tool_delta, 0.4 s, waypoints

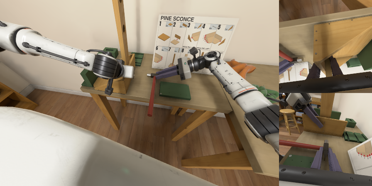R 111 376 428, -85 50 16, 18 -1 98, 20. L -70 354 417, 12 70 70, -98 0 18, 29. Base. Head 20 52. Camera 413, 0 79 62, 100 0 0

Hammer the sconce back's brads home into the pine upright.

R537487477500500502480 L505504505500501500471 B500500500 E499500
